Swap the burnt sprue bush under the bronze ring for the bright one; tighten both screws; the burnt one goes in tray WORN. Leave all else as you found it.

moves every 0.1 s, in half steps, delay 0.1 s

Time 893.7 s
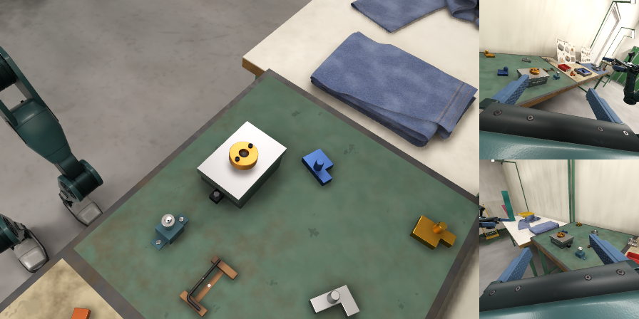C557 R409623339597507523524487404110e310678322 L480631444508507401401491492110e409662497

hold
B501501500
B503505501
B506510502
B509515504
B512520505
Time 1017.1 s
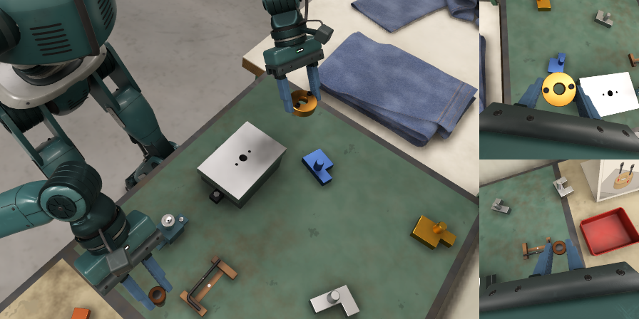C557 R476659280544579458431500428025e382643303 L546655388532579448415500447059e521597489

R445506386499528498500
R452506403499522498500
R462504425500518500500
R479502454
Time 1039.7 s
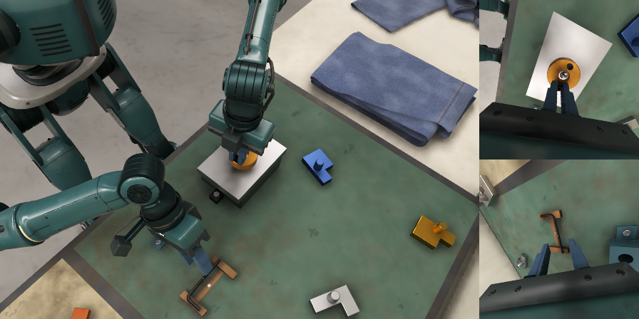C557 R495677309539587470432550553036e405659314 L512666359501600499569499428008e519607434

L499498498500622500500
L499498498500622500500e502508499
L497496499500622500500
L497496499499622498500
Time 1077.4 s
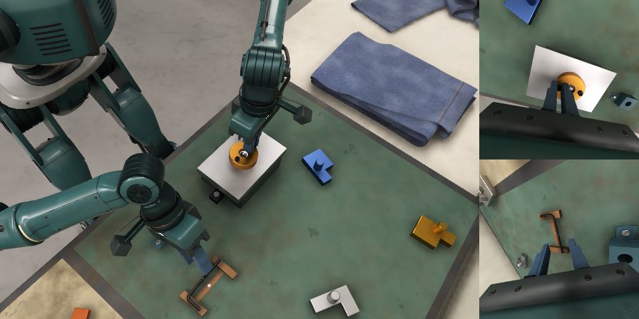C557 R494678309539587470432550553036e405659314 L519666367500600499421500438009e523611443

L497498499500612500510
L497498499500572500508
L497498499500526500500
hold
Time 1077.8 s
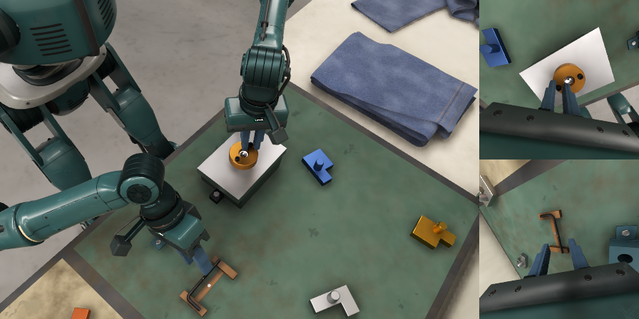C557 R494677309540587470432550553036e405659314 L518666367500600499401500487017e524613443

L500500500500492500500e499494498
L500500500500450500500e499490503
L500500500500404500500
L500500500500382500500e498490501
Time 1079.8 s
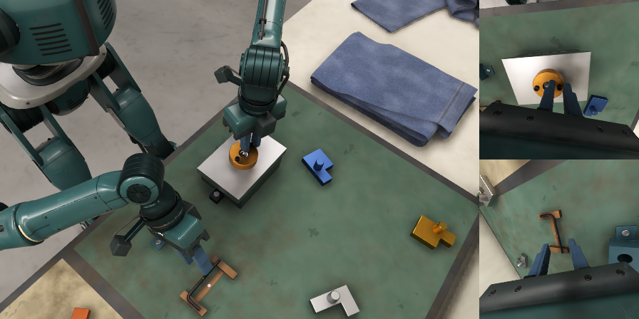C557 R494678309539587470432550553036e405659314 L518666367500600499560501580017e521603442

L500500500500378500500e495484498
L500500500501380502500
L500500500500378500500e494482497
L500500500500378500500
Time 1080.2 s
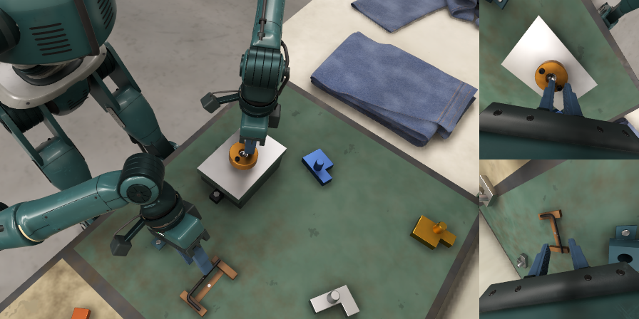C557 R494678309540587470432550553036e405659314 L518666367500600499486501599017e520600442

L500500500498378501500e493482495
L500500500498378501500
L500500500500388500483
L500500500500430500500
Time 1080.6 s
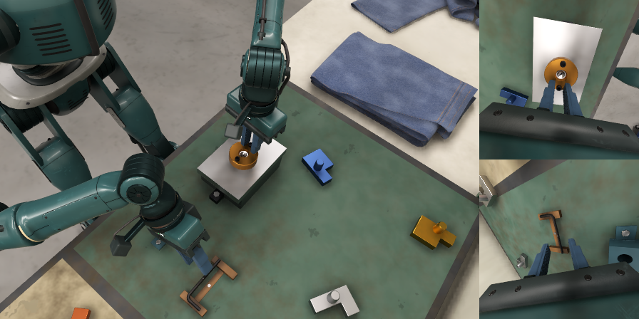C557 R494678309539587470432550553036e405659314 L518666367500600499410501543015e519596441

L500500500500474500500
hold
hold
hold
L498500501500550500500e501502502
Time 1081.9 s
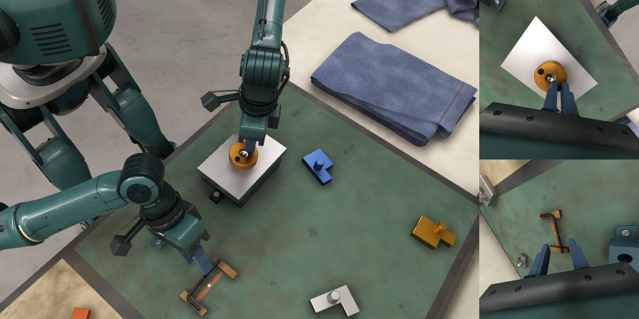C557 R494677309539587470432550553036e405659314 L518666368500600499533501594008e521602442

L499498498500622500500e503512501
L499498498499620498500
L499498498499622498500
L498498497500622500500e503510501
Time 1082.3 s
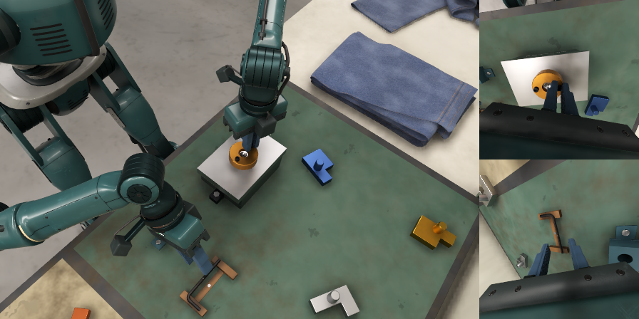C557 R494678309539587470432550553036e405659314 L518666368501600499594500533008e522606443

L498498497500622500500
L498498497500622500500e501506497
L498498497500622500500
L496498497499622498500
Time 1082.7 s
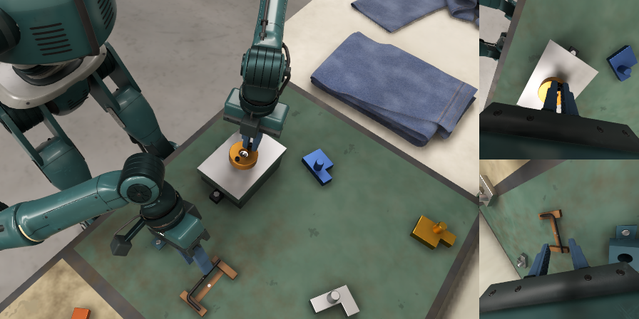C557 R494678309539587470432550553036e405659314 L519666368500600499584499446008e523608443

L496498497499620498500e502508499
L496498497500622500500
L496498497500622500500e501508497
L496498497500622500500
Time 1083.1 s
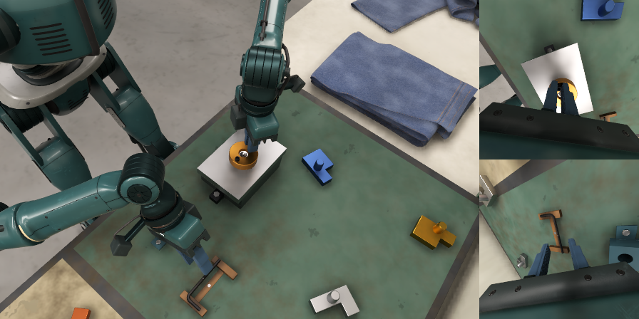C557 R494678309539587470432550553036e405659314 L519666368501600499511499401008e523610443

L496498497500622500500e501506502
L495498498500620500500
L495496498500620500500e501506502
L496496500500622500500
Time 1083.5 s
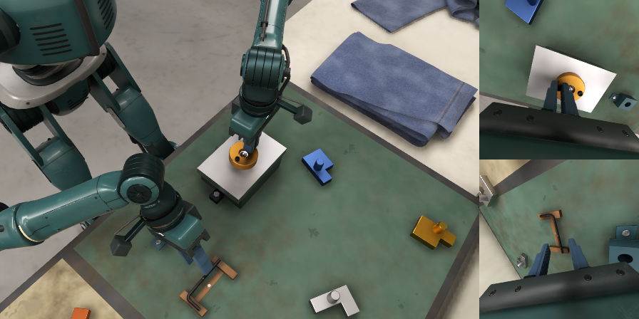C557 R494678309539587470432550553036e405659314 L519666367501600499421500438008e523612443

L497496499500614500510e500502496
L497496499500572500508
L497496499500526500500
hold
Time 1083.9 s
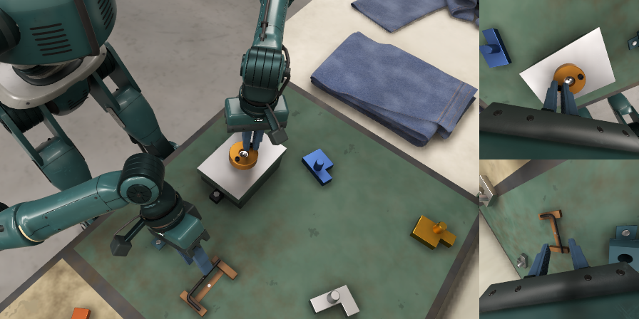C557 R494678309539587470432550553036e405659314 L518666367500600499401500488008e524612443

hold
hold
L501502502500492500500
L501502502500450500500
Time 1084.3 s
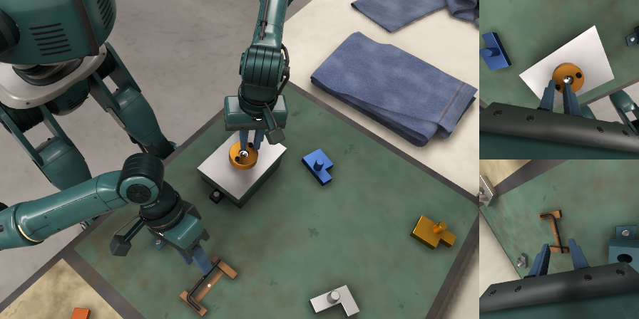C557 R494678309539587470432550553036e405659314 L518666367500600498401500487016e524612443

L500502500501404502500e498492497
L500500500501384502500
L500498500500380500500
L500500500500378500500e498492501
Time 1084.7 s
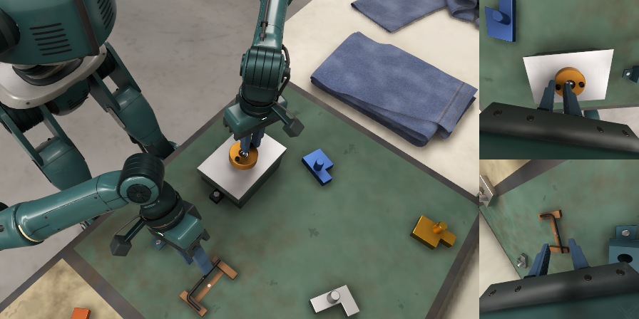C557 R494678309539587470432550553036e405659314 L518666367500600499431499428016e523611443

L500500500498378501500
L500500500498380501500
L500500500500378500500e498490501
L500500500501378502500
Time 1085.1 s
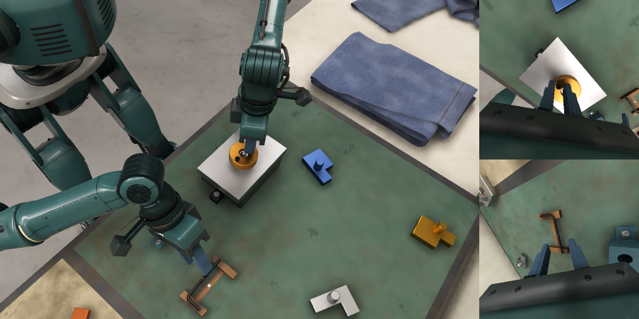C557 R494678309539587470432550553036e405659314 L518666367501600498514498401016e523609443

L500500500501378502500e497486499
L500500500498378501500
L500500500498380501500
L500500500501380502500e497488502
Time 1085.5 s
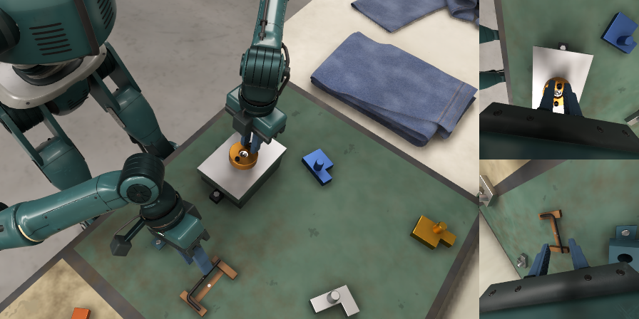C557 R494678309540587470432550553036e405659314 L518666367501600498591499459016e523607443

L500500500501380502500
L500500500500378500500
L500500500500378500500e497486502
L500500500498378501500
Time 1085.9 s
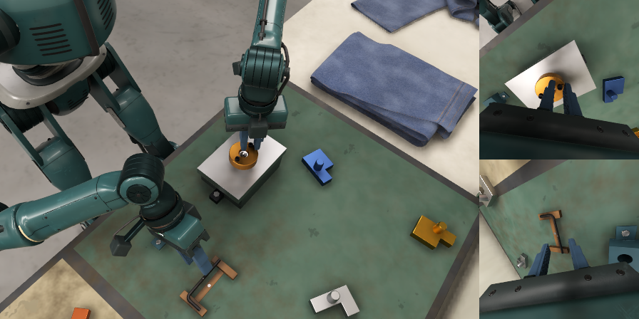C557 R494678309539587470432550553036e405659314 L518666367501600499589500546016e522604442

L500500500498380501500e496482500
L500500500501380502500
L500498500501380502500
L500500500500380500500e496486500
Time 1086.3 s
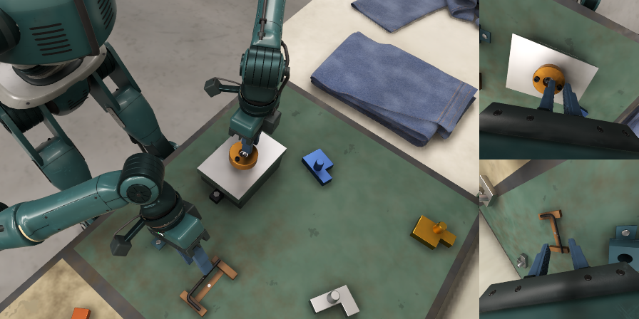C557 R494677309540587470432550553036e405659314 L518666367500600499531501595016e521602442

L501500502498378501500
L500500500498378501500e494482497
L500502500500378500500
L500500500500378500500
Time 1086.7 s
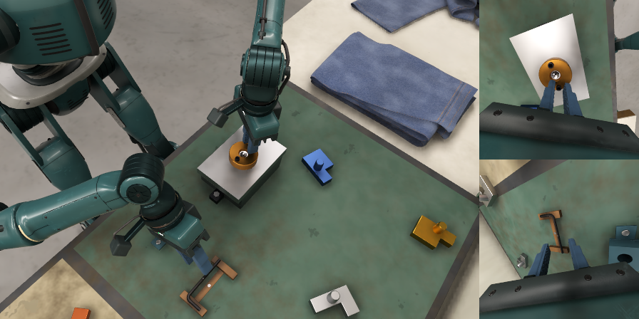C557 R494678309539587470432550553036e405659314 L518666367500600499444501583016e520598442

L498500501500386500483e492482498
L500500500500430500500
L500500500500474500500
hold
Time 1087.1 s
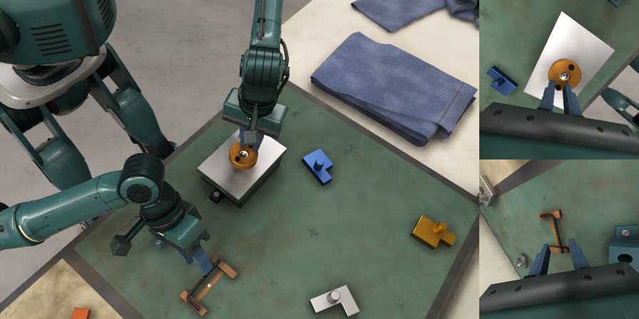C557 R494678309539587470432550553036e405659314 L518666367501600499405501532016e519596441

hold
hold
hold
hold
L498500501500550500500
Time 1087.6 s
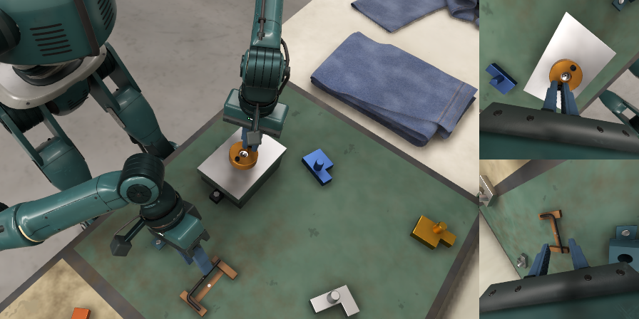C557 R494678309539587470432550553036e405659314 L518666367501600499405501532009e519596441

L498500501500600500500e506512503
L498500501500620500500
L498498501500622500500
L497498499502622499500e505518502
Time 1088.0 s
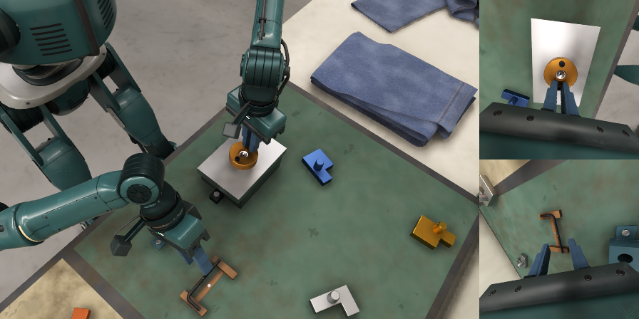C557 R494678309539587470432550553036e405659314 L518666367501600498447502585009e520599442

L499498498502622499500
L499498498500622500500e504514500
L499498498500620500500
L499498498500620500500
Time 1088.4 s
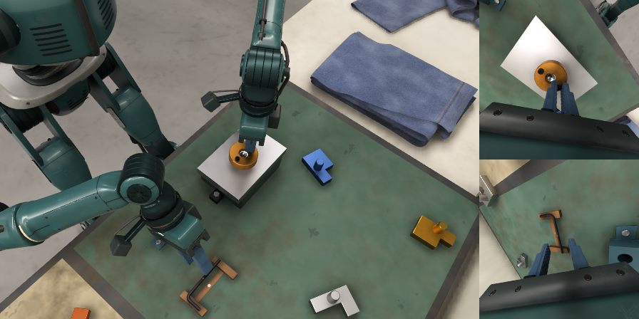C557 R494677309540587470432550553036e405659314 L518666368501600499544501590009e521603442

L499498498500620500500e503510501
L499498498500622500500
L499498498499622498500
L499498498499622498500e503510501
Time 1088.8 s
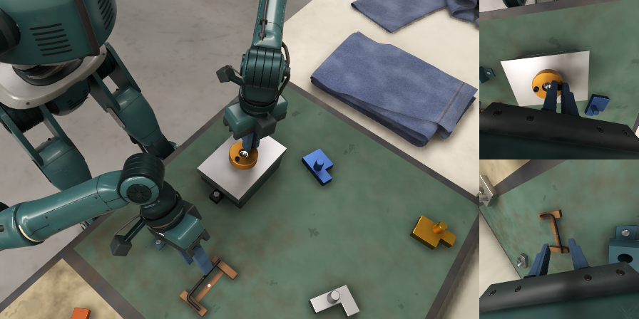C557 R494678309539587470432550553036e405659314 L518666368500600499594500533009e522606443

L498498497500622500500
L498498497500620500500e502508499
L498498497499620498500
L496498497499622498500
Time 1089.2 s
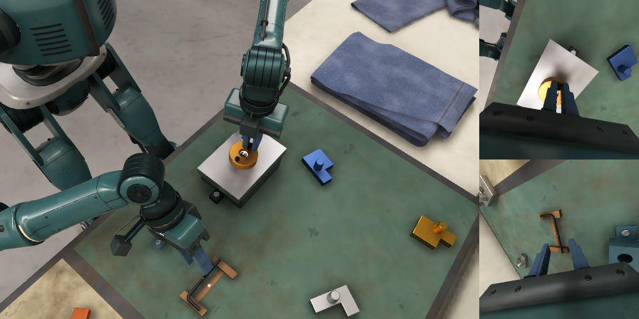C557 R494677309540587470432550553036e405659314 L519666368501600499578499438009e523608443

L496498497500622500500e501508497
L496498497500622500500
L496498497500622500500
L496498497500622500500e501506502
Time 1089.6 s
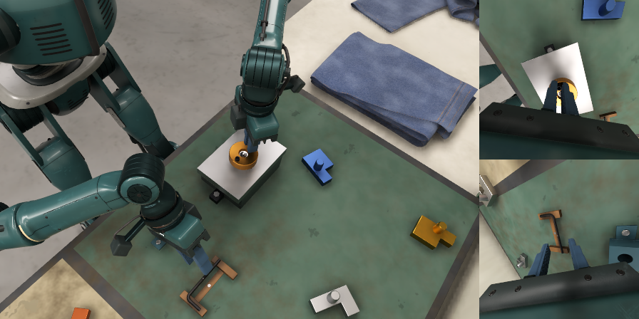C557 R494678309539587470432550553036e405659314 L519666368501600499499499400009e523610443

L496496497500620500500
L496496497500620500500
L497496499500622500500e501504502
L497496499500622500500
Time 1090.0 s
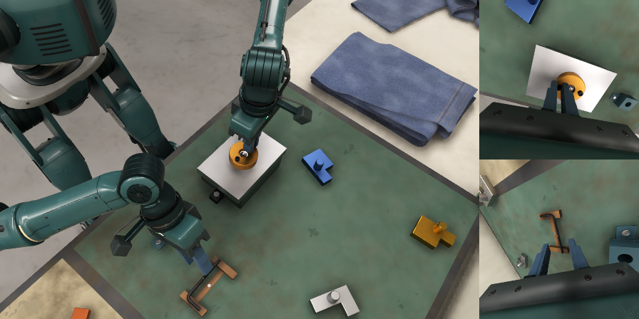C557 R494678309539587470432550553036e405659314 L519666368501600499429500429009e523611443

L497496499500614500510
L497496499500570500508
L499498498500526500500
L500502500
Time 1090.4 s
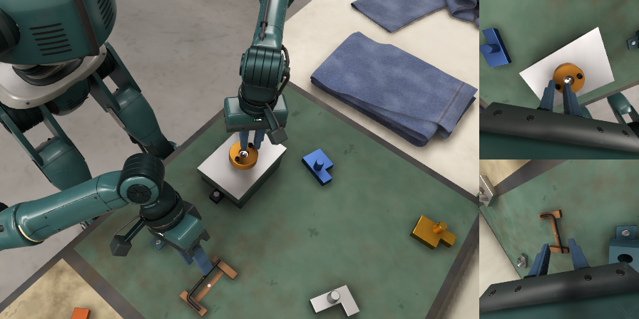C557 R494677309540587470432550553036e405659314 L518666367501600499401500488017e523613442

L500502500500492500500
L500500500498450501500e499488503
L500500500498404501500
L501500502500382500500
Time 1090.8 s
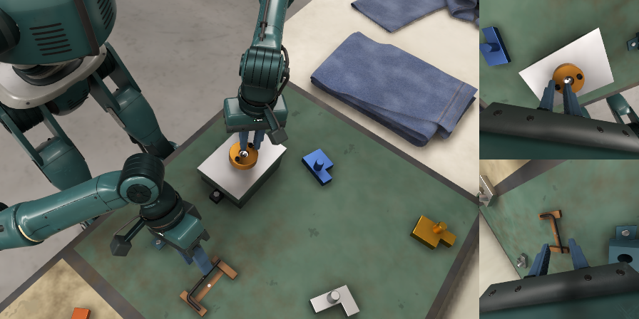C557 R494678309539587470432550553036e405659314 L518666367500600498407500464017e523611443

L501500502500380500500
L500500500501380502500e498490501
L500500500499380503500
L502500499500380500500
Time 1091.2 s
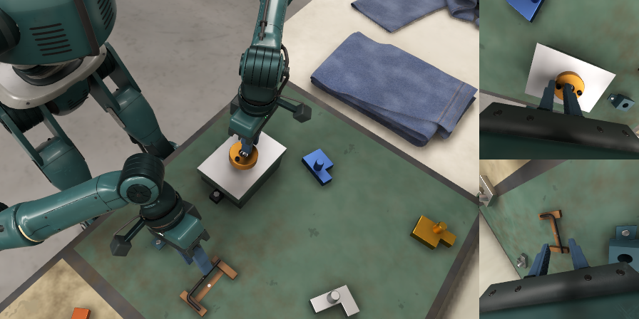C557 R494677309540587470432550553036e405659314 L518666367500600499480499402017e523610443

L500500500500378500500e497488499
L500500500500378500500
L500498500498378501500
L500500500498380501500e498490501
